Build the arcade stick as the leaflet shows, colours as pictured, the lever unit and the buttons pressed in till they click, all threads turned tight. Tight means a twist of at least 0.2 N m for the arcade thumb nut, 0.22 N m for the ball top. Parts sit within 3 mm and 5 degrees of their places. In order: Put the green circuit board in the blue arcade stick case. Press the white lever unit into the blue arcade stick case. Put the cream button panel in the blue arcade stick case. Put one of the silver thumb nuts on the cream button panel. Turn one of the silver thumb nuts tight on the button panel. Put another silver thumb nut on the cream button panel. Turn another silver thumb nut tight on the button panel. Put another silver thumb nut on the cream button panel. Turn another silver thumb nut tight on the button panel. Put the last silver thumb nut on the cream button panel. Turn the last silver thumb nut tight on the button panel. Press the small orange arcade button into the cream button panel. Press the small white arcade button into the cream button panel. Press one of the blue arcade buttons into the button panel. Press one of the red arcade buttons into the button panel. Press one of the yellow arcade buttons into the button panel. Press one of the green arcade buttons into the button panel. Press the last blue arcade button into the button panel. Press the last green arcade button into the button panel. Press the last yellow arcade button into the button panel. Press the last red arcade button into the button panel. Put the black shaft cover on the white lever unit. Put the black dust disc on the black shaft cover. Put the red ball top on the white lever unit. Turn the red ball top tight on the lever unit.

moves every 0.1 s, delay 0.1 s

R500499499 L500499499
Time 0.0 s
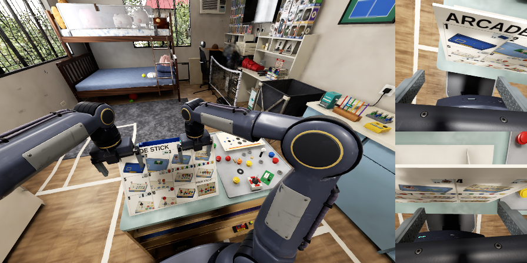C538 R499617347500600500595500532110e553545293 L434609326500600500595500532110e422545249 E481538

R500497499 L500497499
R500492499e500492500 L500492499e500492501
R500484499e500484500 L501484499e500484501
R500477499e500478500 L501477499e500478500
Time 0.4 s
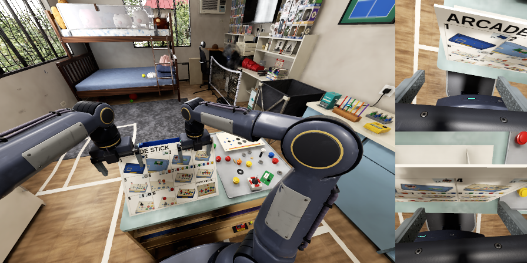C538 R499617347500600500595500532110e553546293 L434609326500600500595500532110e422546249 E481538

R501472499e500478500 L500472499e500478500
R500473499e500478500 L500473499e500478500
R500476499e500478500 L500476499e500478501
R500478499e499478501 L500478499e500478501
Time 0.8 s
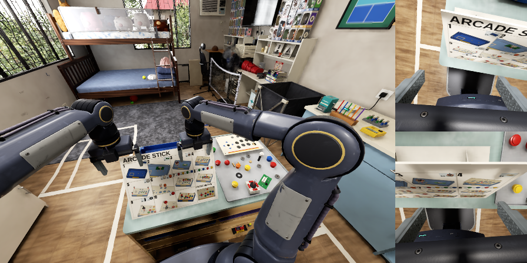C538 R499616347500600500595500532110e554546293 L434608326500600500595500532110e422546249 E481538

R501479499e500478500 L500479499e500478501
R501478499e500478500 L501478499e500478501
R500477499e500478500 L501478499e500478501
R500478499e499479501 L500478499e500479501
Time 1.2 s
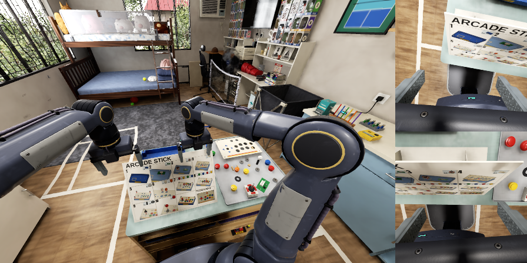C538 R499616347500600500595500532110e554546293 L434608326500600500595500532110e422546249 E481538

R500481499e499479501 L500480499e500479501
R500485499e499480501 L500485499e500479501
L500493499
hold
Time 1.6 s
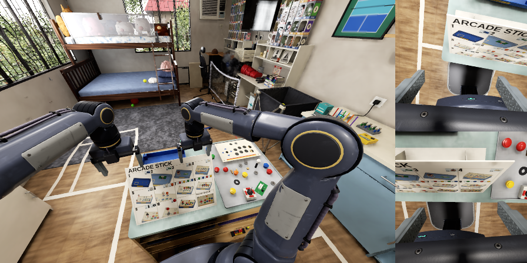C538 R499617347500600500595500532110e553545293 L434609326500600500595500532110e422546249 E481538

hold
hold
hold
L501499499 E501500
E513504
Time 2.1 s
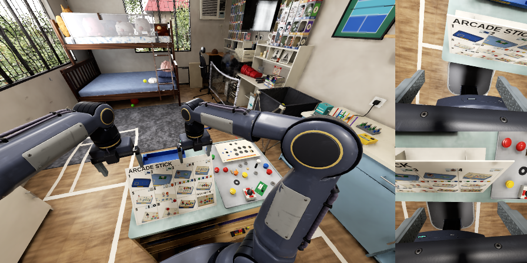C538 R499617347500600500595500532110e553545293 L434609326500600500595500532110e422545249 E481538

E538510
R501499499 E571519
E603527
E630535
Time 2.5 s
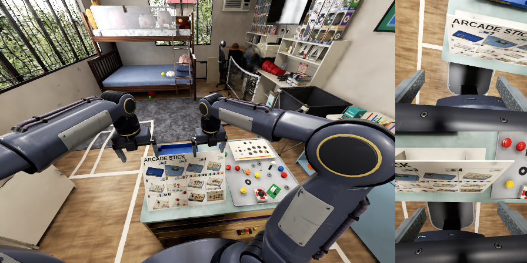C541 R519616346500600500599500516110e564544283 L452608336500600500599500515110e426544263 E491541

E649540
E656542
E651540
E636536
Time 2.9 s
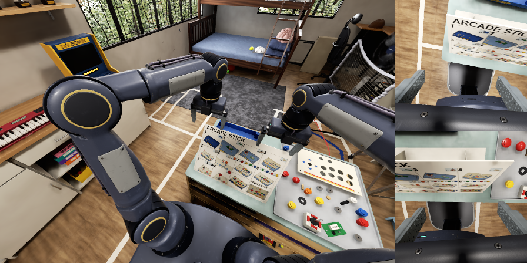C550 R583613316500600500590500456110e583540239 L522605347500600500590500456110e459541301 E526550

E611529
E577520
hold
hold
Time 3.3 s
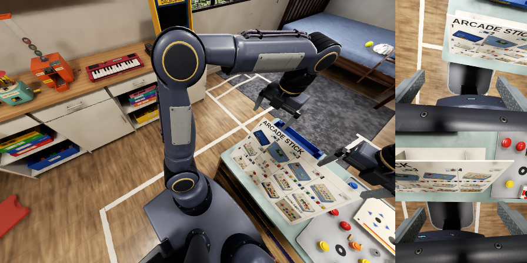C557 R612611273500600500562500421110e579538203 L571603327500600500561500421110e494538313 E552557

hold
hold
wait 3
E496500
E483500
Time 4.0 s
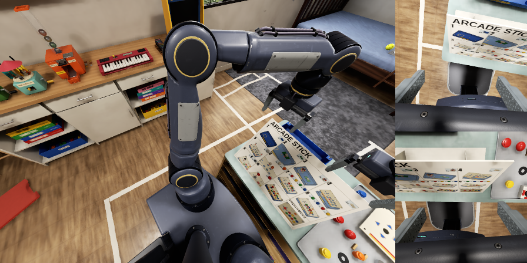C558 R614611269500600500558500419110e577538201 L575603324500600500558500419110e497538314 E554557

E462500
E435500
E409500
E384499
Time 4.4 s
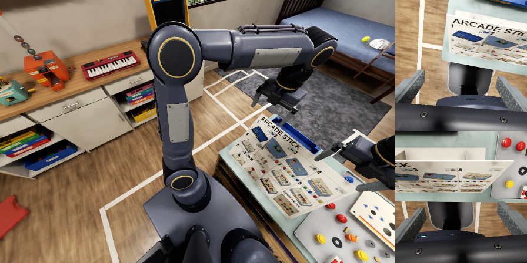C558 R608611282500600500568500427110e581538210 L563603333500600500568500426110e487538313 E547557

E362499
E345499
E330499
E320499
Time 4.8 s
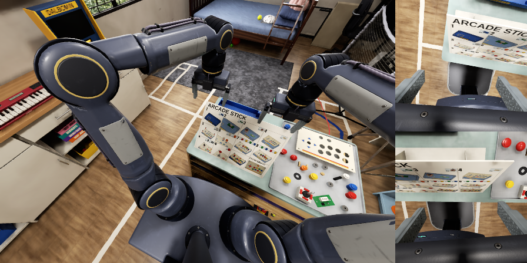C558 R568611329500600500596500471110e581538253 L503603350500600500596500471110e448538294 E517557

E316499
E318499
E324499
E335499
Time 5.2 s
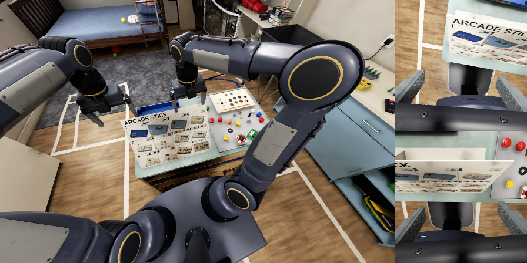C557 R482611348500600500589500546110e544538302 L421603318500600500589500545110e420538239 E473557

E349499
E367499
E390499
E416500
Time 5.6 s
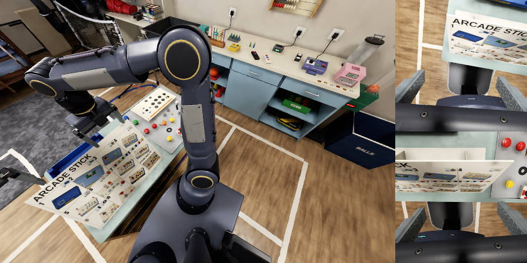C557 R414611311500600500542500591110e491538313 L385603250500600500542500591110e432538187 E435557

E443500
hold
hold
hold
